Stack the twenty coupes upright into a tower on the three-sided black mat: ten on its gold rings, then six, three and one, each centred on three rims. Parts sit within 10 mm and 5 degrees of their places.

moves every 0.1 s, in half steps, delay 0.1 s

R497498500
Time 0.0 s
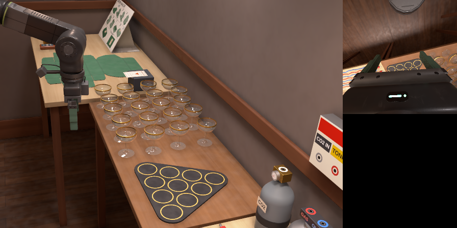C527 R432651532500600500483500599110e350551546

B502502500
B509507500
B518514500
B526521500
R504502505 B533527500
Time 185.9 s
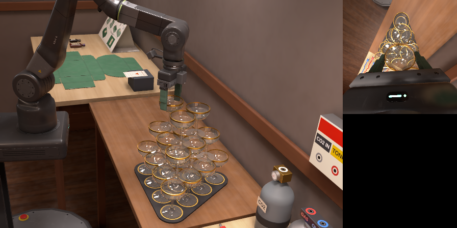C527 R505649563500600500550500587081e425558598

hold
hold
R502508497
R506518495
R505520496
R503512500501500498515
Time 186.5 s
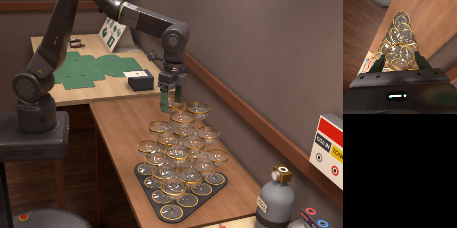C527 R506652562500600500550500587081e427559598

hold
hold
hold
hold
R497500500
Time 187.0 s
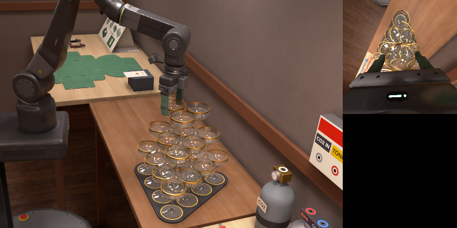C527 R506653562500600500550500587096e428560597

hold
hold
hold
R496480502
R497458505
R497438515
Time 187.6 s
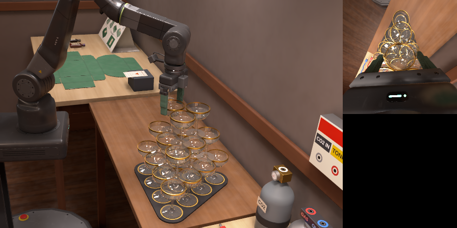C527 R506649562500600500550500587096e426559598

R497432532
R498446565498498499500
R497470594498496499500
R496494610498494496500
R496512613498492496500
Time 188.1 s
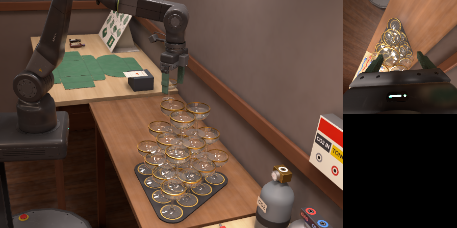C527 R506639581502600499548500588096e419555605

R499524612498492496500
R500530610499492494500
R499532609497492493500
R497534608497492493500
R497536608499492494500
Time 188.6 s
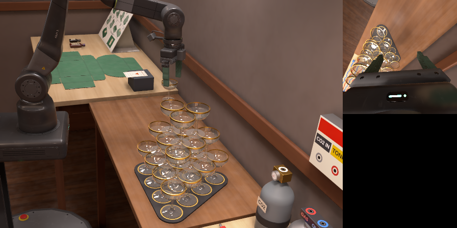C527 R507647610507600496541501591096e416554615

R497536608499492494500
R499536609499492494500
R499534609499490494500
R498534606499490494500
R498536606499492494500
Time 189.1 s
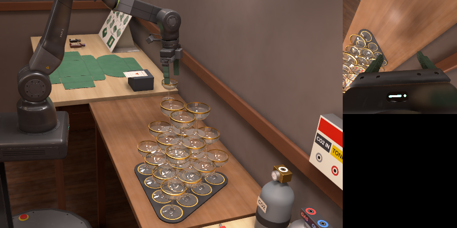C527 R507657642512599495533501594096e419556626

R498536606499492494500
R500534608500492493500
R498534606500492493500
R498534606499492494500
R497536608501490496500
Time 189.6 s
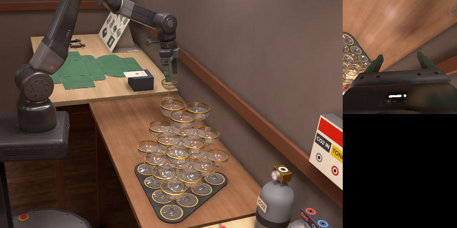C527 R507667672518598494526501597096e423562641

R497534608501490496500
R498534606500492493500
R500534608500492493500
R500534608500492493500
R499534605499492494500
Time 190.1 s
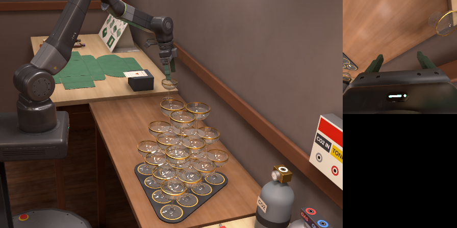C527 R507677701523597495518501598096e427572658

R499536605501490496500
R499538605502490494500
R498540604500492493500
R497540601500492493500
R500542590501492496500
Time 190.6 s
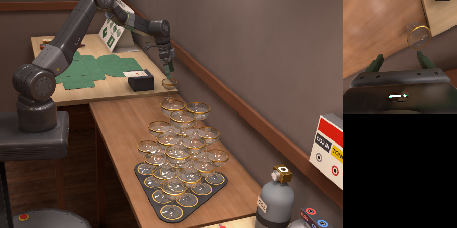C527 R507687727528596496511501599096e429587675

R500542573501494496500
R500538549501494496500
R499528526
R499514509
hold
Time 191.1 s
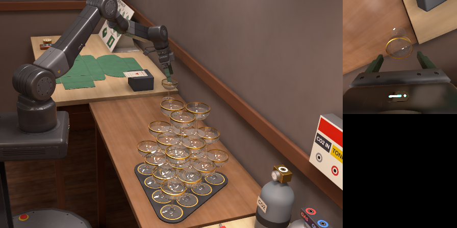C527 R508696739531595497507501600096e431597684

hold
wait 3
R499496494
hold
hold
hold
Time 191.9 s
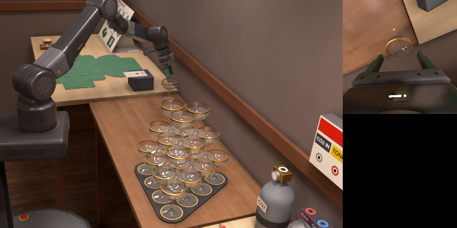C527 R508696738531595497507500600096e431597684

R498520496
R498540496
R500542497
R500526497501500498481
R500512497
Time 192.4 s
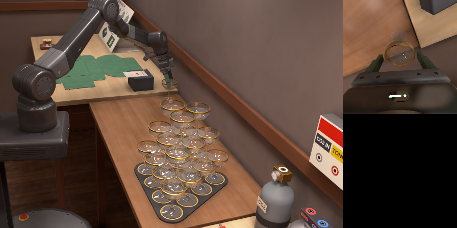C527 R508704738531595497507500600096e432600685

R498504499
hold
hold
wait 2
R498482499
R496464495
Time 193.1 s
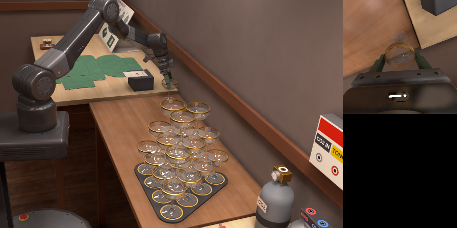C527 R508704738531595497507501600082e432600685

R486440478
R474430457
R474428433
R478436413
R488442403
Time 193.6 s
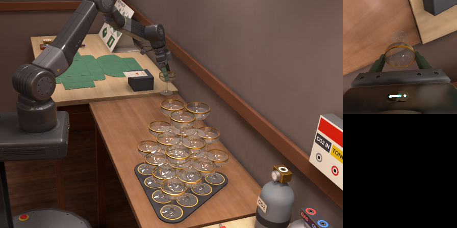C527 R503689728531595498507500600082e426583674

R496446399
R500448400
R503450399
R506450399
R508452398
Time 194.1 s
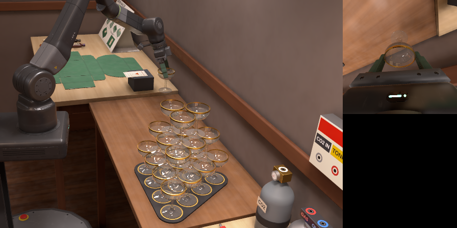C527 R503675702531595498507500600082e422568656

R508452398
R508452398
R508450398
R508450398
R508452398
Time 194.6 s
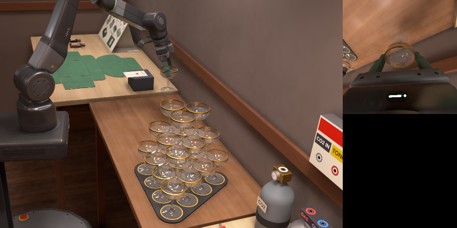C527 R505663675531595498507500600082e416558639

R508452398
R508452398
R510452399
R510452399
R510452399
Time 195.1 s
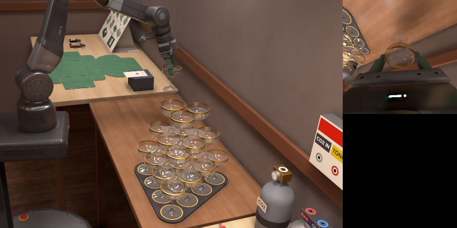C527 R508651648531595498507500600082e410553625

R508450398
R508450398
R507452400
R507452400
R509452401
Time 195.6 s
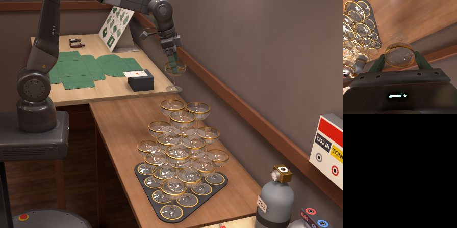C527 R511638621531595498507500600082e405550615

R510452399
R509452401
R507452400
R507452400
R510454399
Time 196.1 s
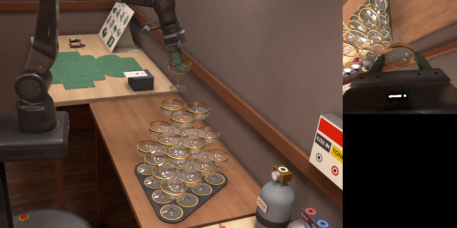C527 R514624591531595498507500600082e406550609

R510456399
R508460398
R508468395
R508480398
R507504414
